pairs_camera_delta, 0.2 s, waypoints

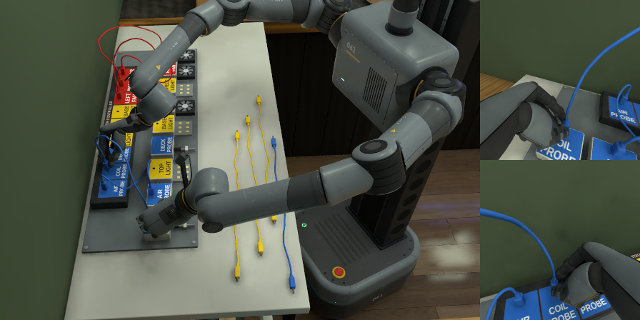R -346 1 1311, -26 93 26, -85 -35 40, 0, tips 17 40 123, 25 61 127, 6 45 120, -14 43 56. L -213 136 1190, -34 17 93, 75 -54 38, 0, tips 17 -38 123, 25 -60 126, 6 -45 120, -14 -43 56. Base. Camera 1040, 0 -67 -74

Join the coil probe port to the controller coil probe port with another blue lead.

R: position x=+0 y=+4 z=+3 rotation rx=+0.2 ry=+0.2 rz=-0.2 thumb thumb_x=+10 thumb_y=+44 thumb_z=-29 index index_x=-3 index_y=-37 index_z=-19 middle middle_x=+0 middle_y=-12 middle_z=-10 ring ring_x=+0 ring_y=+0 ring_z=+0 | L: position x=-1 y=+3 z=+3 rotation rx=+0.0 ry=+0.2 rz=-0.2 thumb thumb_x=+8 thumb_y=-41 thumb_z=-25 index index_x=-2 index_y=+31 index_z=-16 middle middle_x=+0 middle_y=+11 middle_z=-9 ring ring_x=+0 ring_y=+0 ring_z=+0 | base forward=+0 left=+0 turn_left=+0.0
